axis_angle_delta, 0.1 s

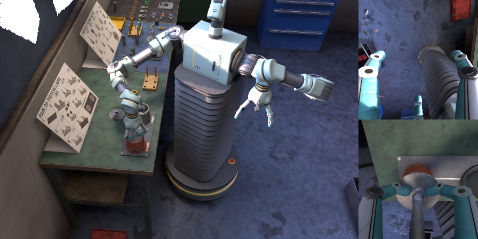R 518 -155 96, 1 -1 -100, -100 1 -1, 32, tips 0 -25 132, 21 11 131, -20 11 131. L 304 368 385, 0 0 -100, 72 -70 0, 142, tips 0 82 147, 71 -41 147, -71 -41 147. Base. Camera 1303 620 1390, -57 -37 -73, -56 83 2

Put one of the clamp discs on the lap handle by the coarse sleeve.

right position: 0.0 0.0 -0.1; rotation: -0.45 0.82 0.36 0.1; gripper: 3.8; thumb: 0.0 -0.4 0.0; index: 0.3 0.2 0.0; middle: -0.3 0.2 0.0
left position: 0.0 0.0 0.0; rotation: 0.34 0.94 0.08 0.1
base: 0.0 0.0 0.0
